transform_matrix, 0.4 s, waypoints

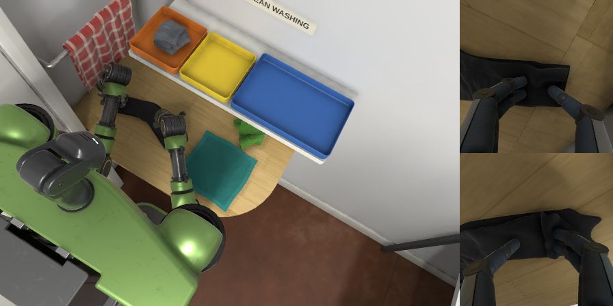R 452 138 24, 5 7 -100, -47 -88 -8, 53, tips 0 -36 145, 12 35 147, -12 34 147. L 456 393 22, 3 -5 -100, -30 95 -5, 34, tips 0 27 145, 12 -23 147, -12 -24 147. Base. Camera 15 -260 1284, 37 9 -93, 50 -86 11
right matrix: 0.881 -0.471 0.045 0.452 -0.473 -0.878 0.072 0.138 0.006 -0.085 -0.996 0.024; gripper: 0.053; thumb: 0.000 -0.036 0.145; index: 0.012 0.035 0.147; middle: -0.012 0.034 0.147
left matrix: -0.952 -0.305 0.026 0.456 -0.306 0.951 -0.048 0.393 -0.010 -0.054 -0.999 0.022; gripper: 0.034; thumb: 0.000 0.027 0.145; index: 0.012 -0.023 0.147; middle: -0.012 -0.024 0.147
base: 0.000 0.000 0.000

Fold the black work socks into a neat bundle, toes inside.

right matrix: 0.881 -0.472 0.046 0.444 -0.474 -0.878 0.071 0.124 0.006 -0.084 -0.996 0.023; gripper: 0.055; thumb: 0.000 -0.035 0.145; index: 0.012 0.036 0.147; middle: -0.012 0.038 0.147
left gripper: 0.033; thumb: 0.000 0.028 0.145; index: 0.012 -0.024 0.147; middle: -0.012 -0.023 0.147
